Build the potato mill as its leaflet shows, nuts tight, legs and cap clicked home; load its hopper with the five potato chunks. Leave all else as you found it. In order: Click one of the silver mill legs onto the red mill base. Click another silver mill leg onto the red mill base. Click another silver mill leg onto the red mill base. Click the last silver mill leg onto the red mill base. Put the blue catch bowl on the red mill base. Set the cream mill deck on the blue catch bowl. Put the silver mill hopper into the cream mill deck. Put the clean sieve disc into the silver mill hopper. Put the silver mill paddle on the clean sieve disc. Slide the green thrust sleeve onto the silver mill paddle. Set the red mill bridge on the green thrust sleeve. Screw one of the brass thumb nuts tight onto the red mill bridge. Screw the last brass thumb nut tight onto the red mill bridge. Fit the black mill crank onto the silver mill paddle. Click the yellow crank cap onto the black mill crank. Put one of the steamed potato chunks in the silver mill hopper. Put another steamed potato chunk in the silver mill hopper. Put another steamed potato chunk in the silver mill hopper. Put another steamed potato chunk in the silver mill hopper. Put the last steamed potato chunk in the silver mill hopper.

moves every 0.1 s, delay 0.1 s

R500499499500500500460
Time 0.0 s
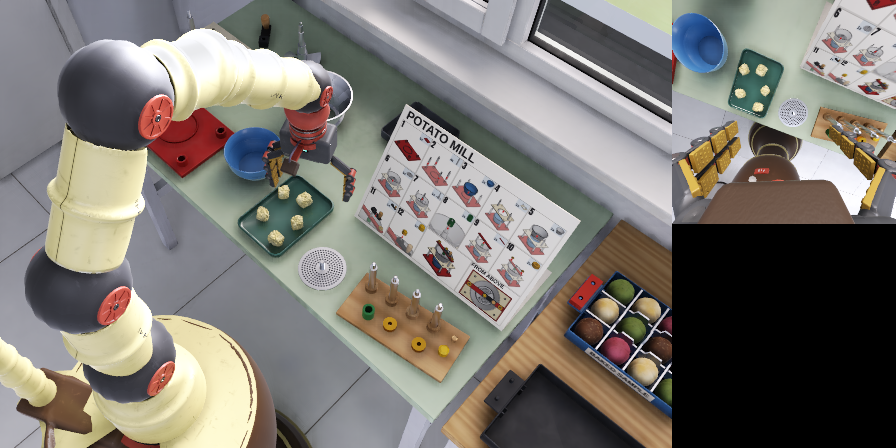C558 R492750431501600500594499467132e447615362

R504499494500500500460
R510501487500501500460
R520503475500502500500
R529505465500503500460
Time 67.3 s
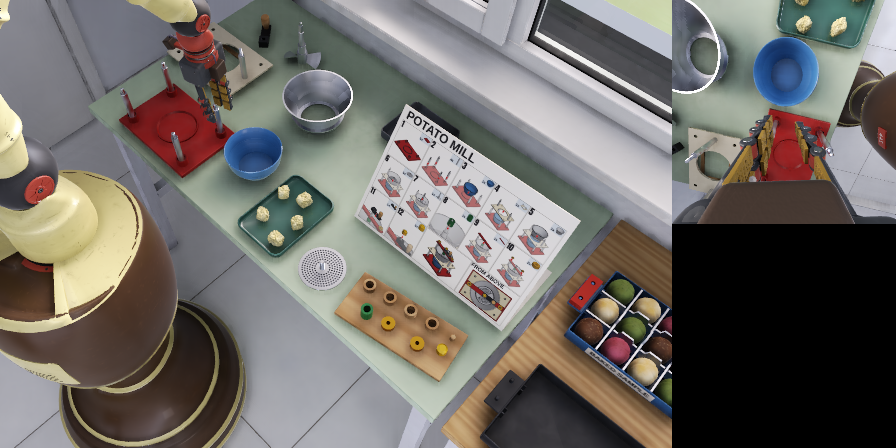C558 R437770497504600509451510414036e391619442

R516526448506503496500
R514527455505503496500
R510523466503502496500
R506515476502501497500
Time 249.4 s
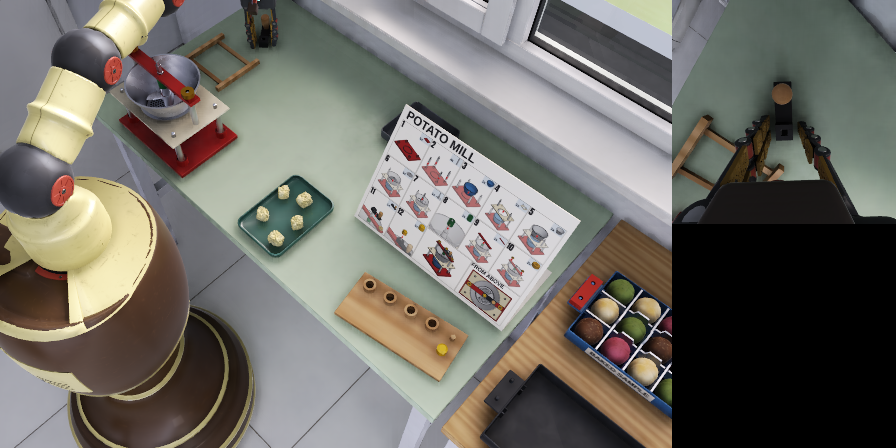C558 R454805599500600500600500494044e416695509

hold
hold
hold
hold
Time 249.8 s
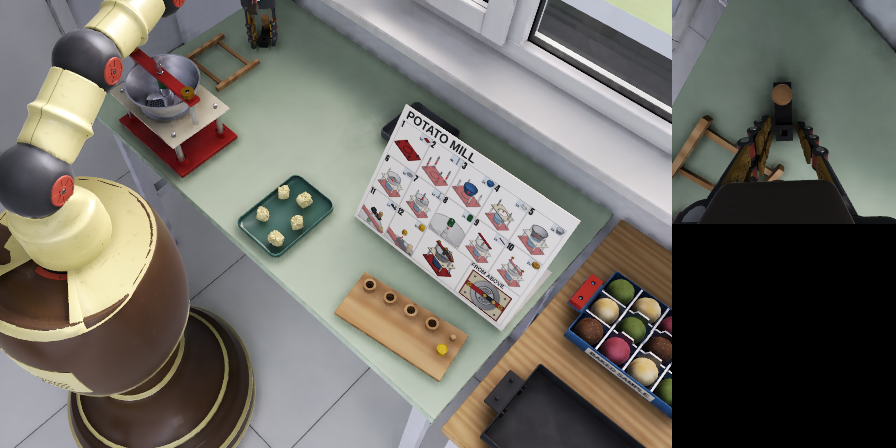C558 R455805600500600500600500494033e416695509

hold
hold
hold
hold
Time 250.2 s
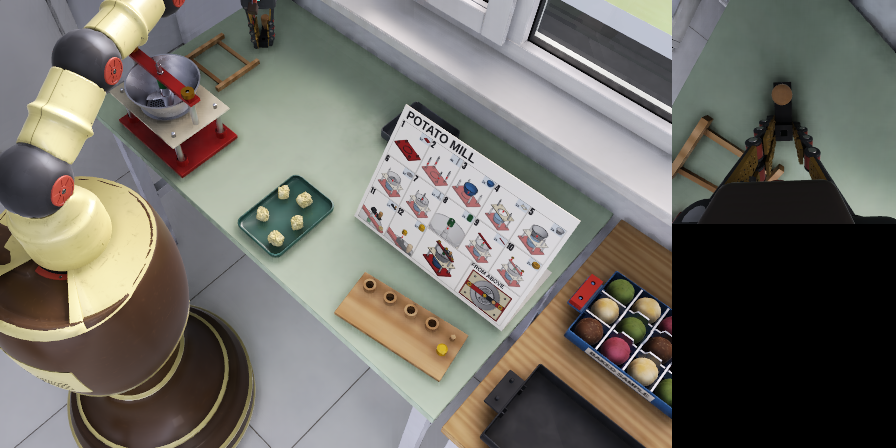C558 R454805600500600500600500494025e416695509

hold
hold
R500488498
R499477497
R496464493500498500500
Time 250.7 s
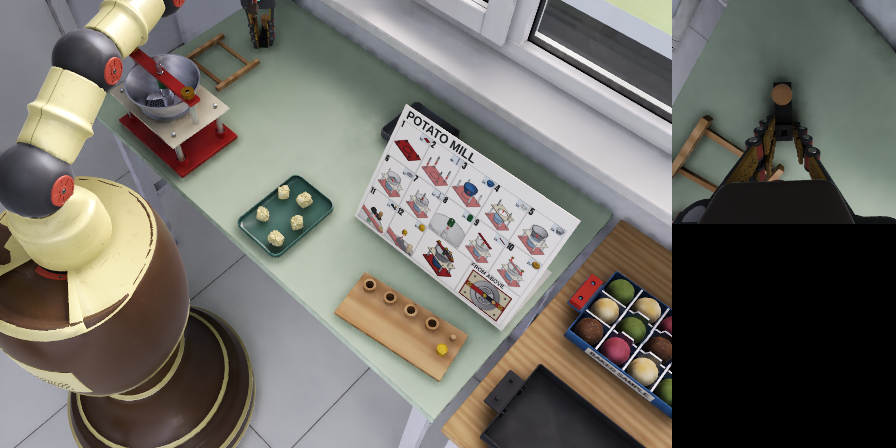C558 R454804599500600500600500494025e416695509

R491461485500496500500
R485461475500493500500
R480463466500491500500
R475463459499488500500
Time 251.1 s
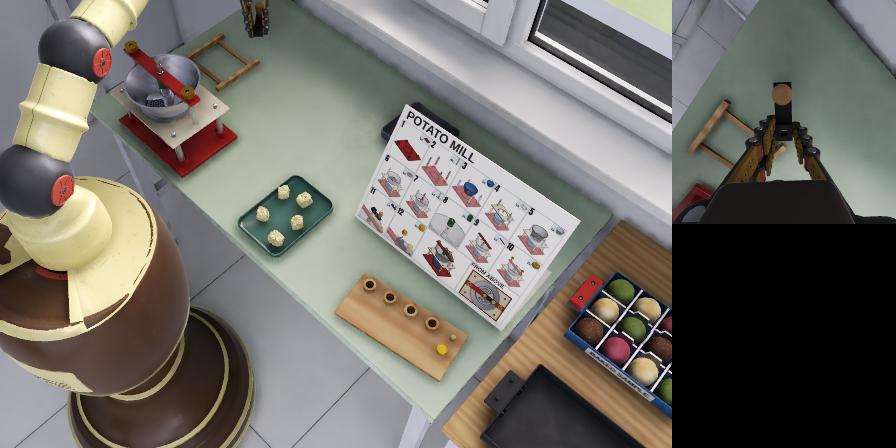C558 R450789593500600501600500501025e412672502

R473460455499487500500
R471459453499486501500
R470458452499486501500
R470458452498486501500
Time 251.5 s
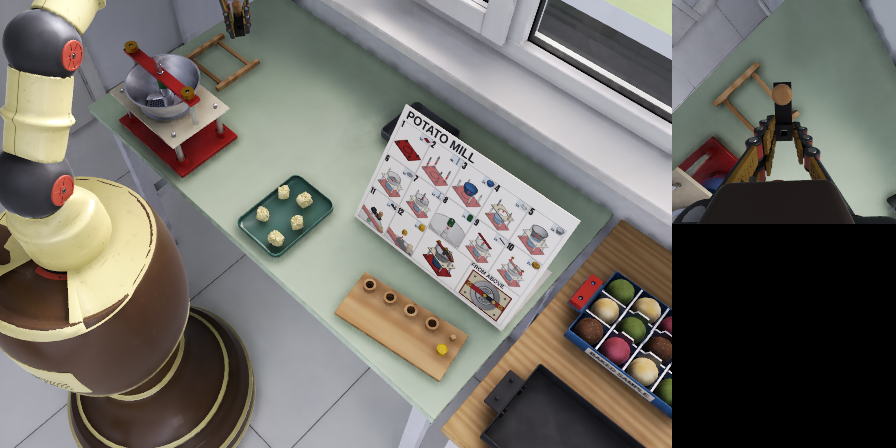C558 R439774575501600502598499519025e404648487

R471458451498486501500
R471459451498485501500
R470459451499485501500
R469460451499485500500
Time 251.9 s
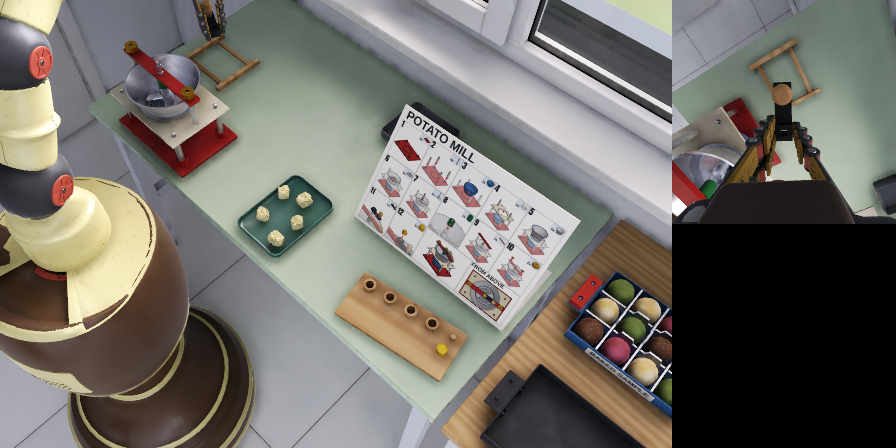C558 R427758556501600501592499539025e395630469

R469463449499485500500
R469467449498485501500
R469471449498485501500
R472480454498486501500
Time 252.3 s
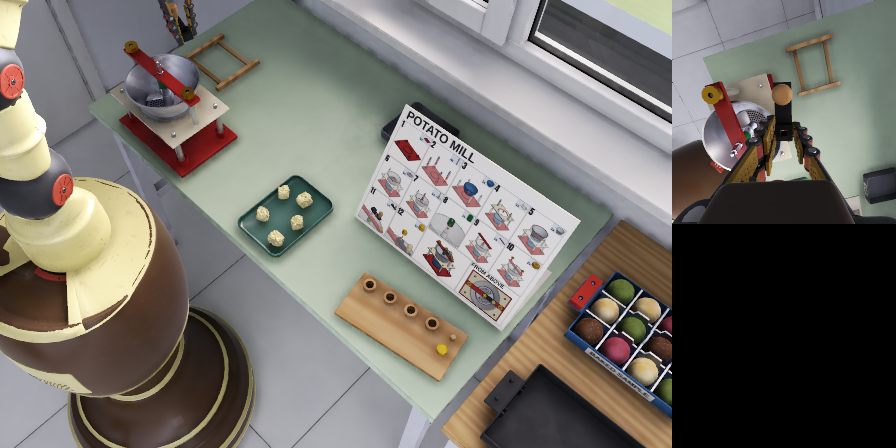C558 R414744536501600501582499557025e386617448

R475491459499488501500
R481501468499490501500
R487506476499493501500
R493506486499496501500
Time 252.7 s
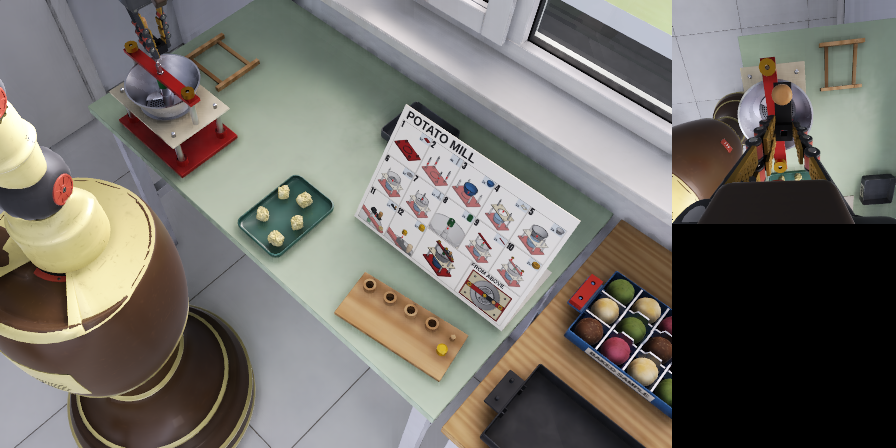C558 R404742521501600501572499569025e382614437

R497502494
hold
hold
R500505499500499500500
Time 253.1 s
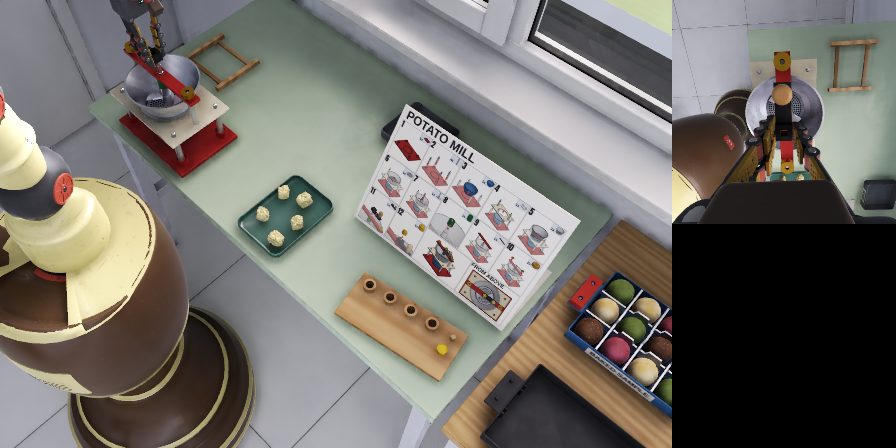C558 R403743519500600500571500571025e381614436

R501511500500498500500
R501510500
hold
hold
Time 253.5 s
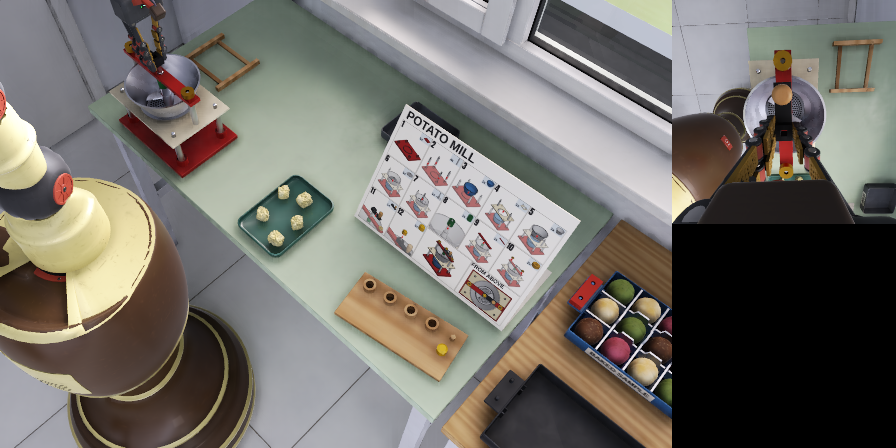C558 R403747520500600499570500572025e382615439

hold
hold
R501499499
R501501499
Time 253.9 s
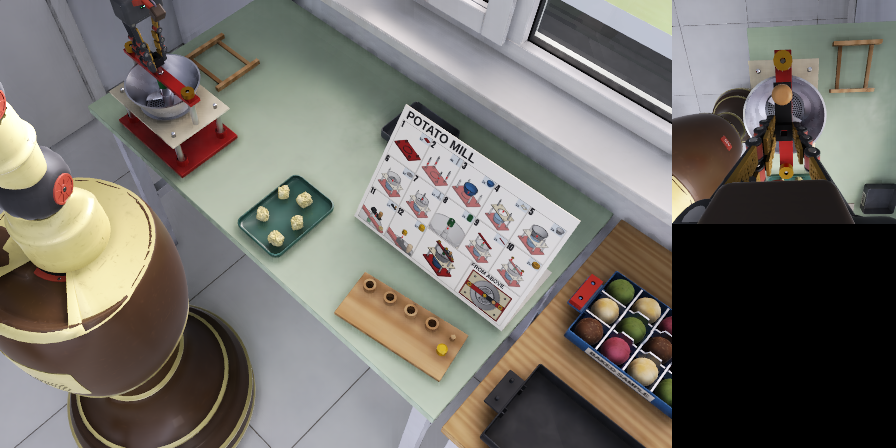C558 R403747520500600500570500572025e382615439

R501503499
R501504499
R500504498
R500504498
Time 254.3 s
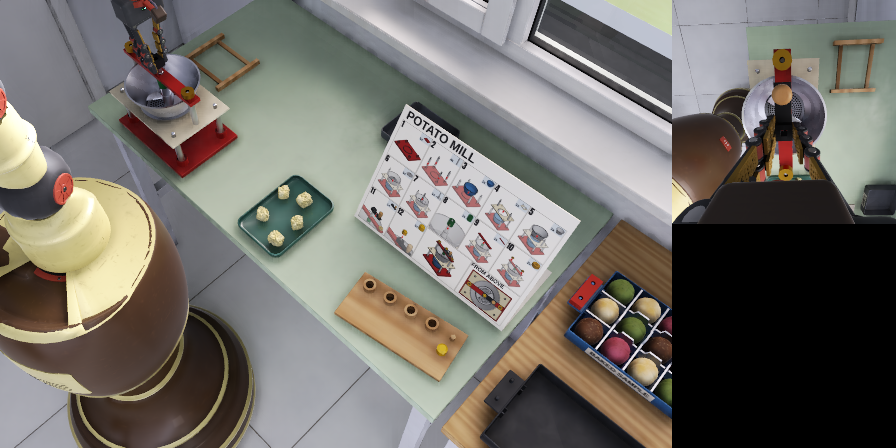C558 R403748520500600500570500572025e382615440

R500504498
R501503499
R501503499
R501503499
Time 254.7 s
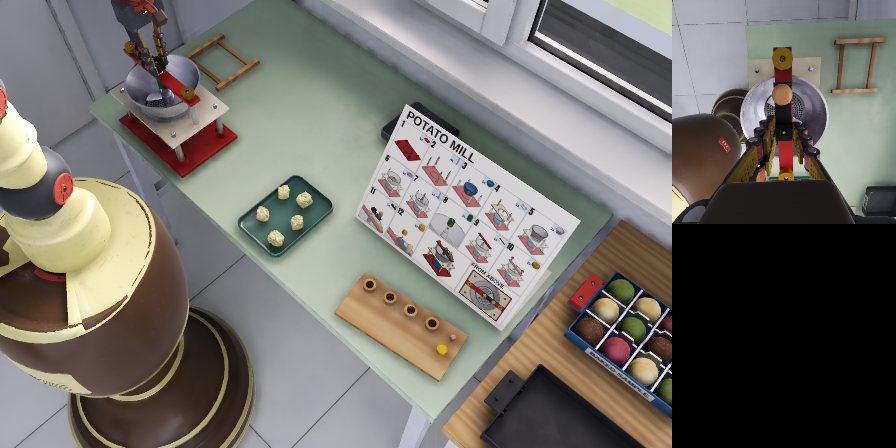C558 R403750520500600500570500572025e382616441

R501504499
R500504498
R500503498
R500501498
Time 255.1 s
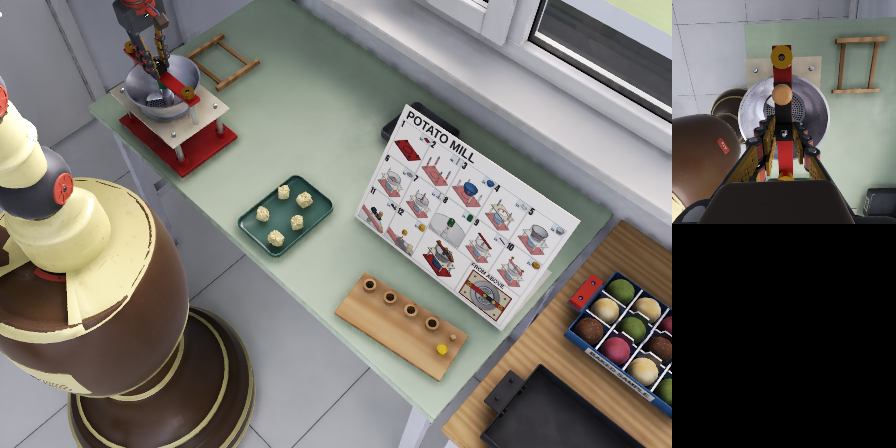C558 R403752520500600500570500572025e383616442

hold
hold
R501499499500500500515
R501499499500500500511
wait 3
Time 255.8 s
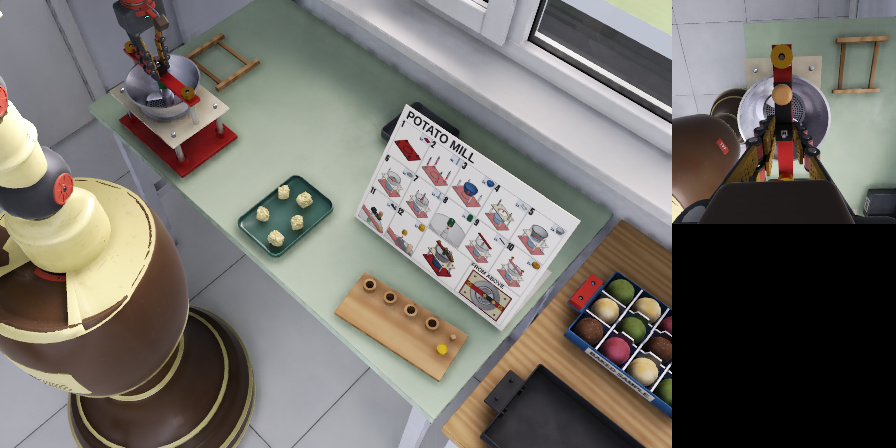C558 R403753520500600500570500572026e383616442

hold
hold
hold
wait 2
R500489499
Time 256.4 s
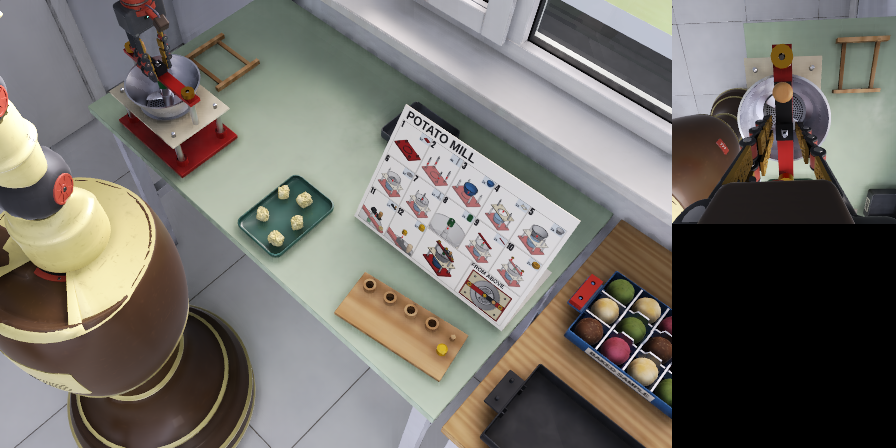C558 R403753520500600500570500572036e383616442

R500479499
R502469498
R505467495
R512474488
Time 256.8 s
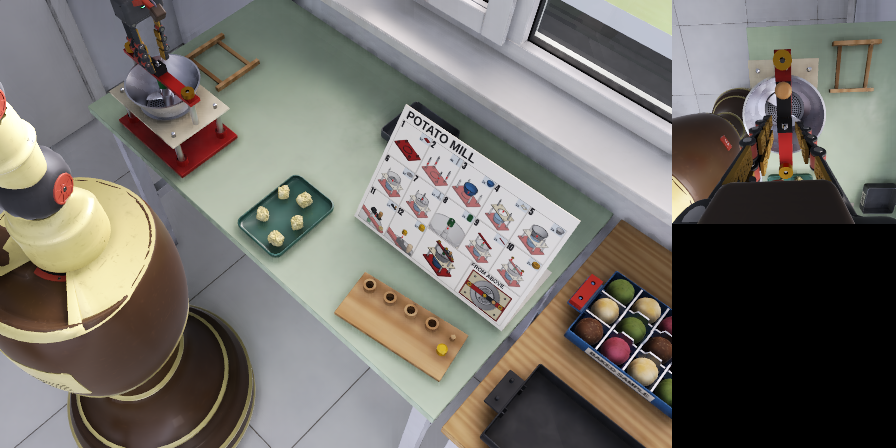C558 R404743519500600500570500572036e381614436

R520486480
R531497470
R539502463
R545505456
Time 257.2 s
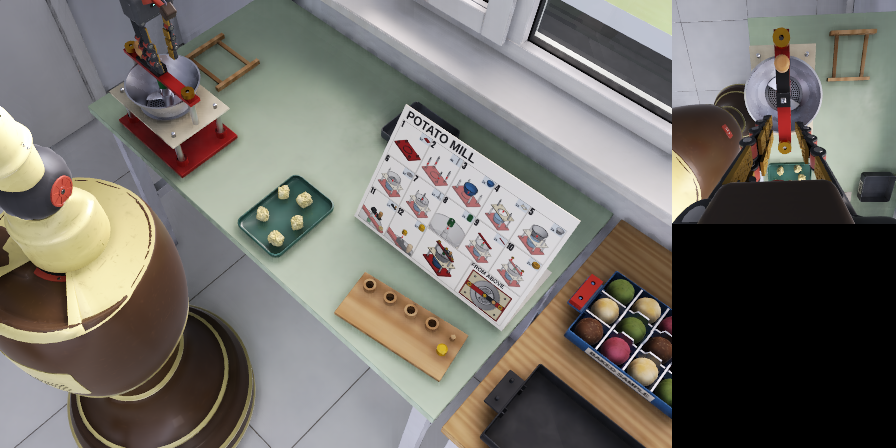C558 R415740509500600500570500572036e382612429

R547505454
R549507453
R548509453
R548513453
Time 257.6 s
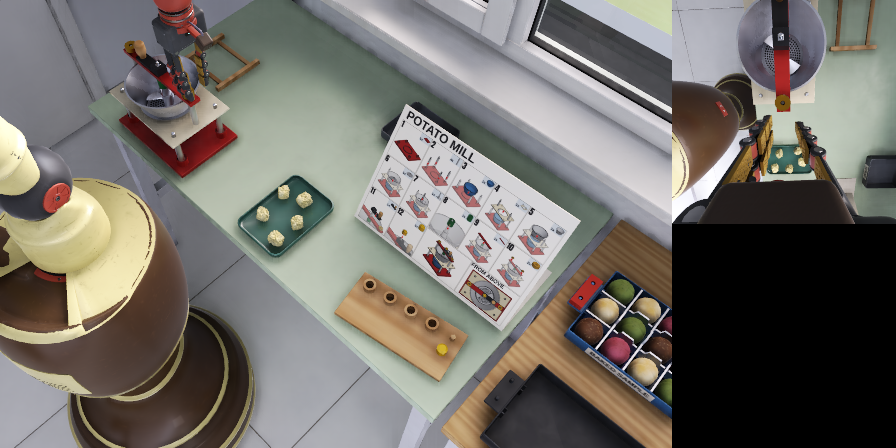C558 R433744490499600500570500572036e384612423

R548515454
R547517454
R547516455
R547517455
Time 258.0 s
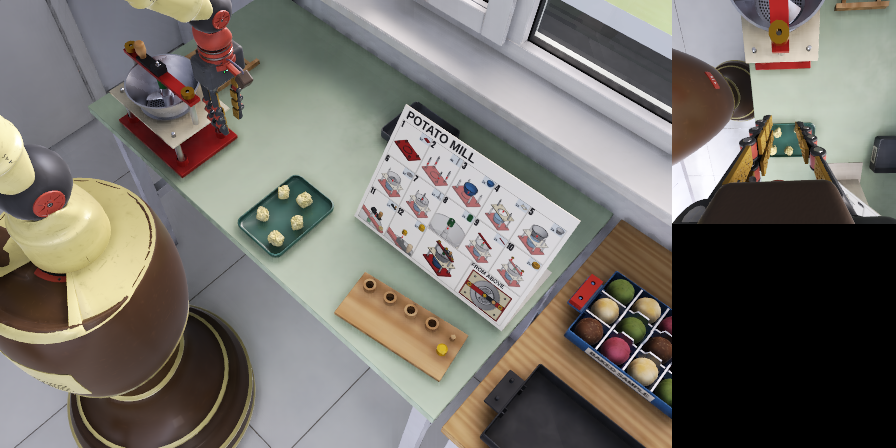C558 R450749474499600500569500572036e389613422

R547517455
R547517454500500499500
R547517454
R547517454
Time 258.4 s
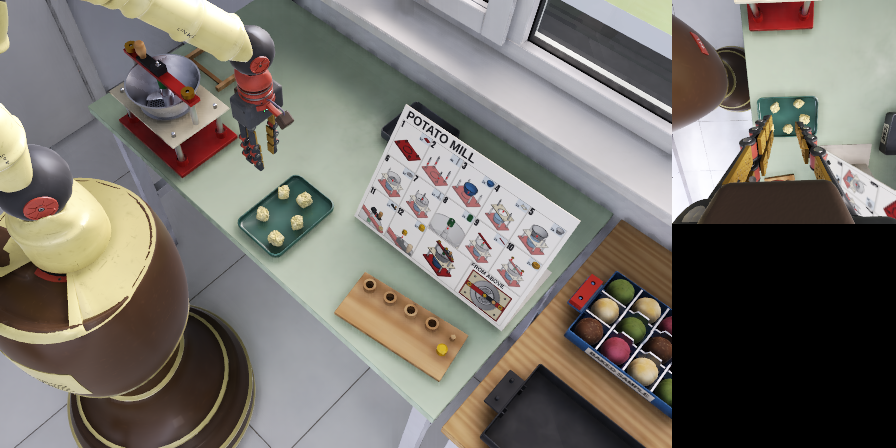C558 R471757454499600501569500572036e403616422

R546517455
R546517455
R546517455
R546517455
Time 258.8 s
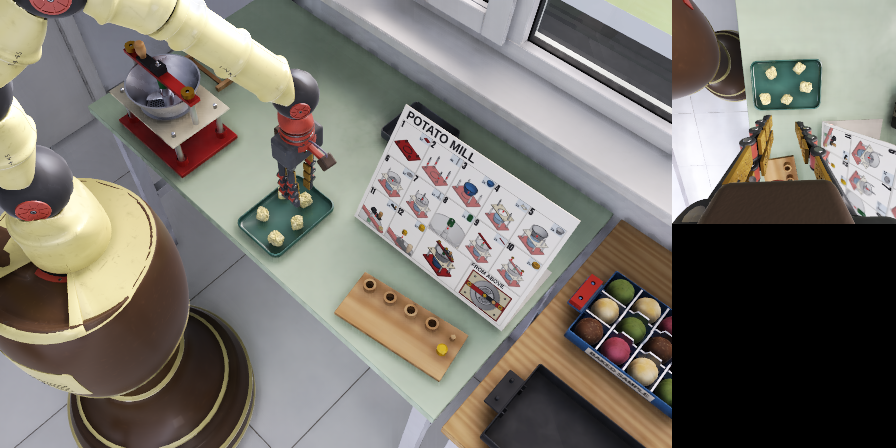C558 R490765435498600501569500572036e418622419

R546517455
R546517455
R546517455499500498500
R547517455
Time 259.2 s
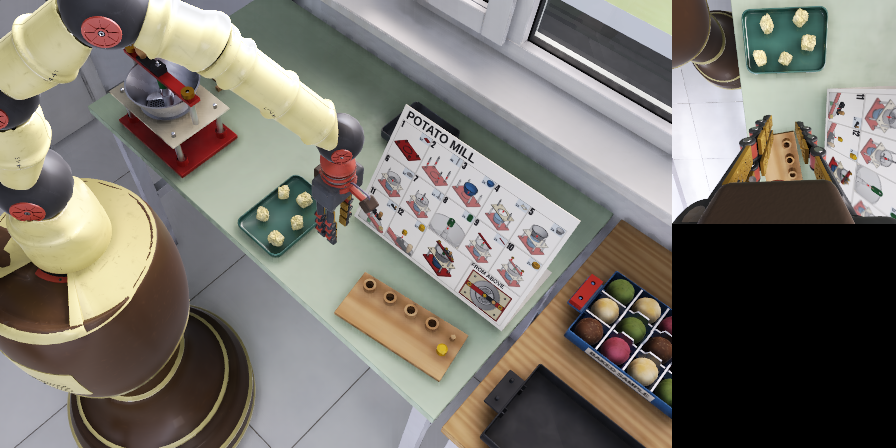C558 R508772417499600501569500572036e434630412

R547516455
R547516455
R546517455
R546517455
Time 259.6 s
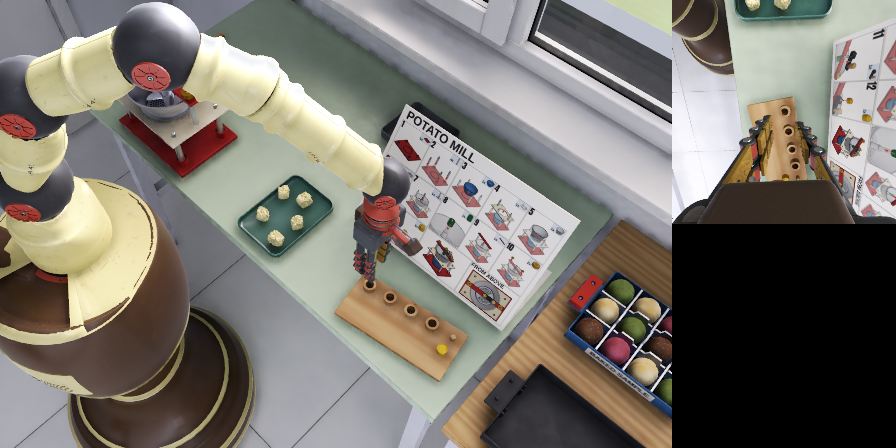C558 R527779399499600501569500572036e448641404

R546517455
R547517455
R546517456
R543515459
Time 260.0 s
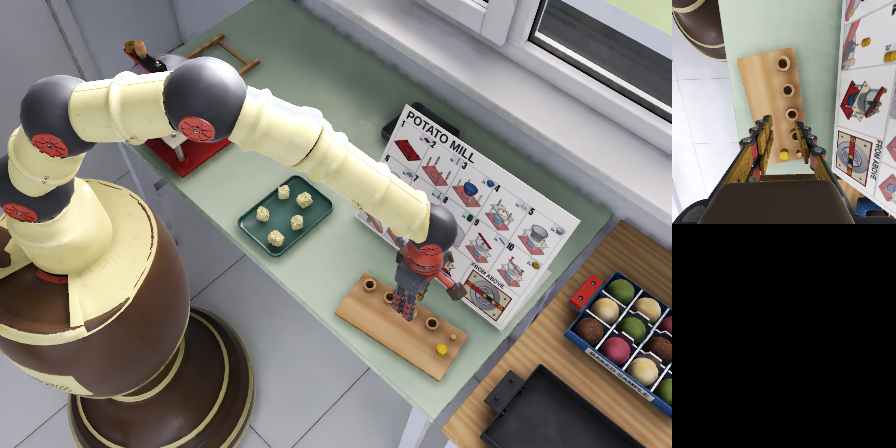C558 R543785383499600501569500572036e458652397

R537513464
R528510473
R519507482
R509502490
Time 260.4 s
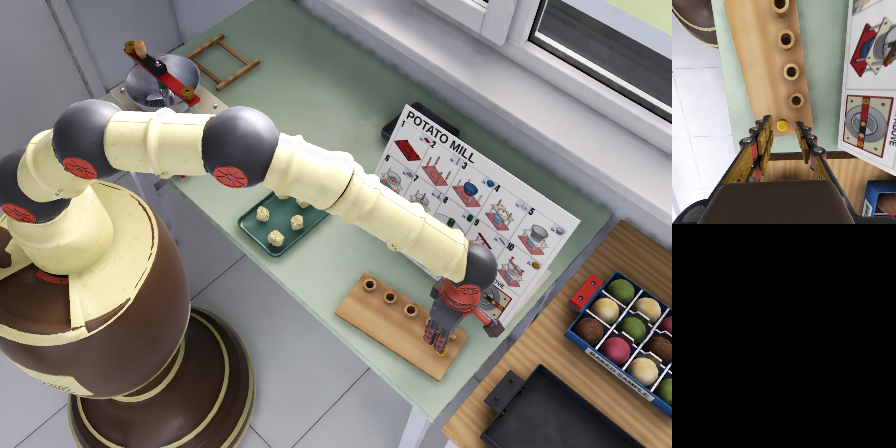C558 R558791369499600500569500572036e469668389

hold
hold
hold
hold
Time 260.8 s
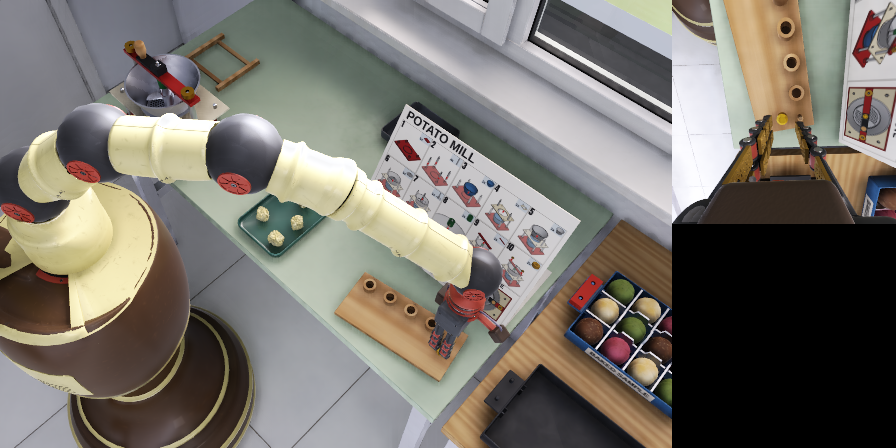C558 R558791368500600500569500572036e469669388

hold
R499499500
R499499501
hold
R498498501
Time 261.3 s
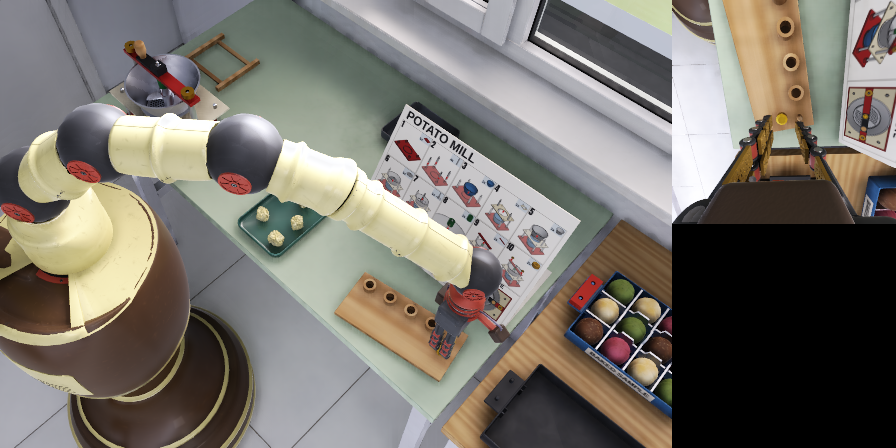C558 R558791369500600500569500572036e470669388

hold
hold
R499498499
R498501499
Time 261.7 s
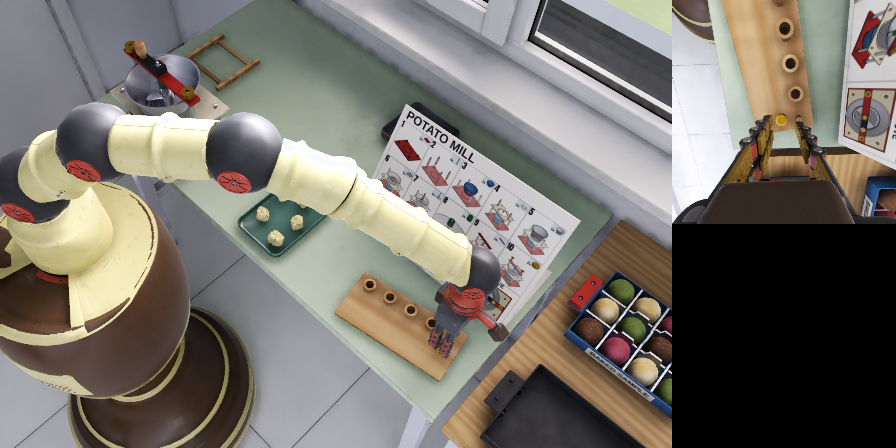C558 R558791369500600500569500572036e469669388

R497507498
R496512498
R496513498
R497511499
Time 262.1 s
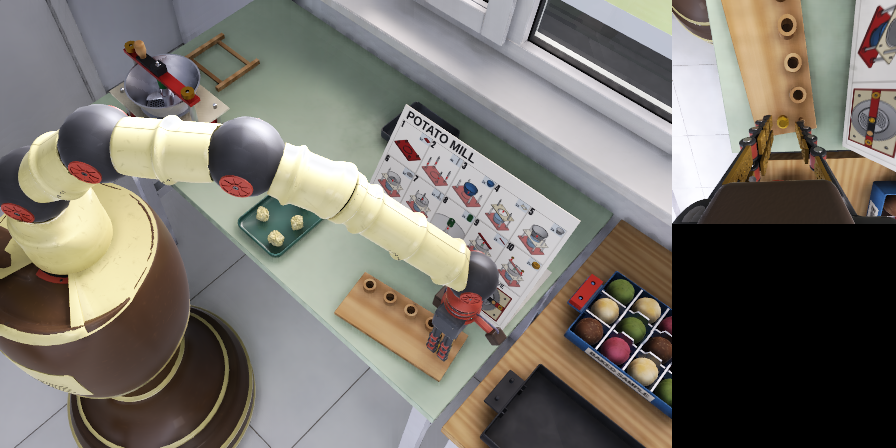C558 R557796368500600500570500572036e470671388

R497511499
R498511500
R498510500
R499507500
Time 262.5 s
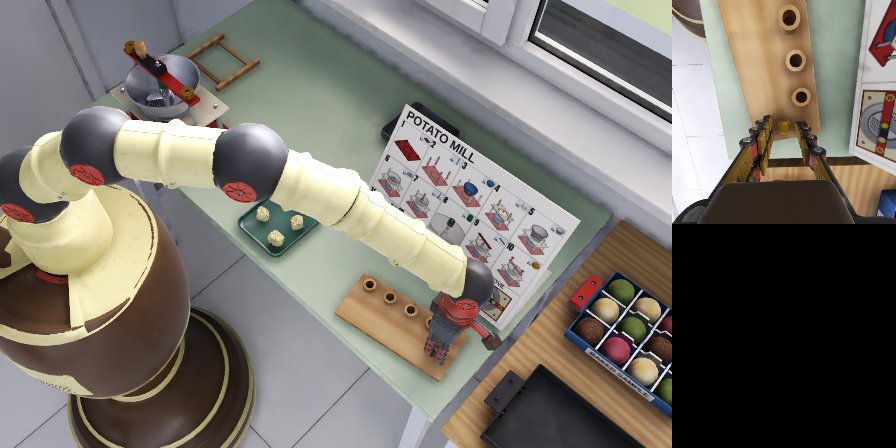C558 R557801368500600500569500572036e471674388

hold
hold
R499499499500500500476
hold
hold
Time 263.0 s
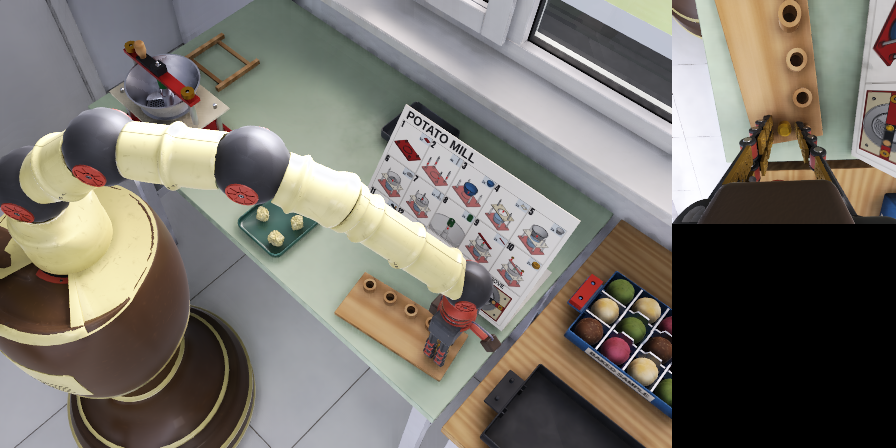C558 R557802368500600500569500572036e471674387

hold
hold
hold
hold
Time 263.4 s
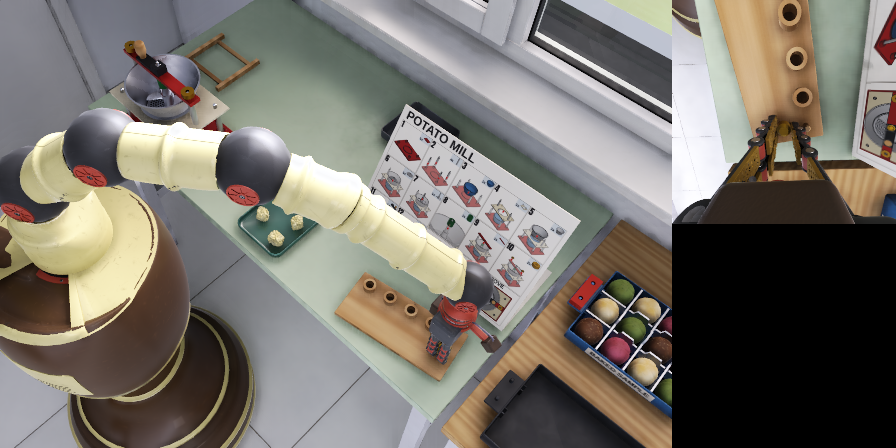C558 R557802368500600500569500572020e472675387

hold
hold
R499498500500500499490
hold
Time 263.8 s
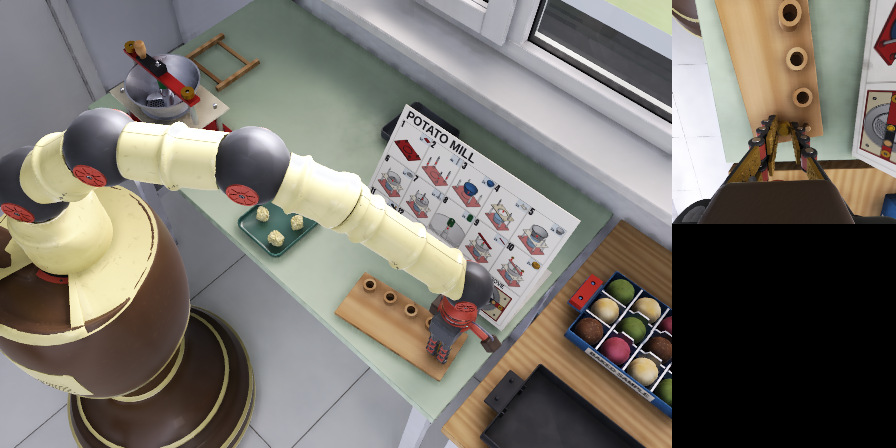C558 R557802368500600500569500572020e471675387

hold
hold
hold
hold
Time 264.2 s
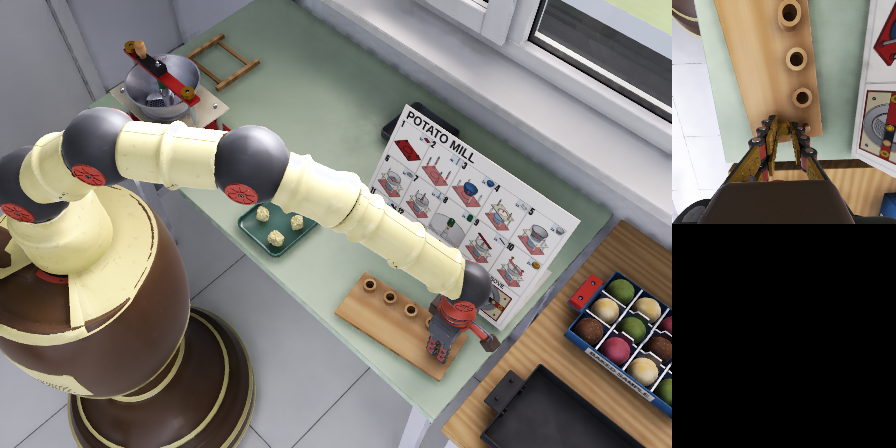C558 R557802368500600500569500572019e471674387

hold
R498488500
R498477500
R494468504
R486468511
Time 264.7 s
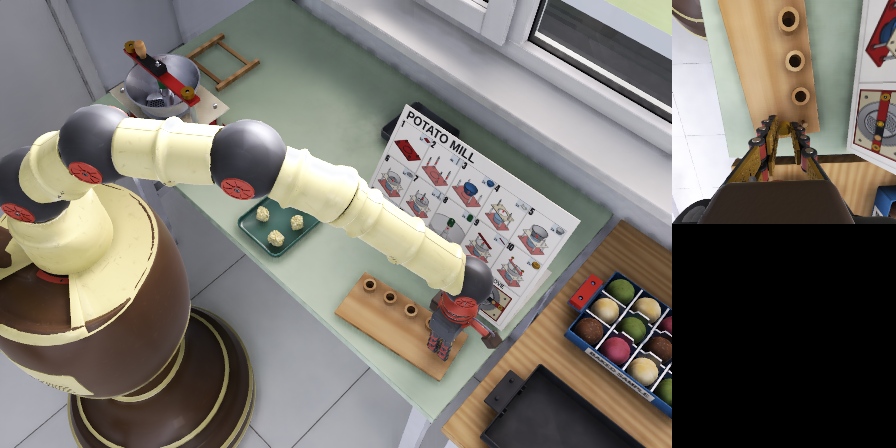C558 R556795369501600500569500572019e469669388

R475473523
R465478533
R456482541
R452480544
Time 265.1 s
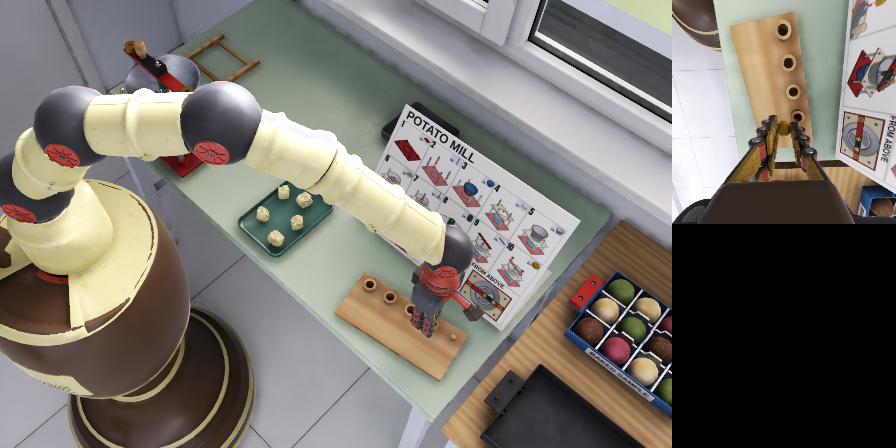C558 R544786381502600499569499572019e460654395

R450479546
R450479546501500502500
R450479546
R450480546
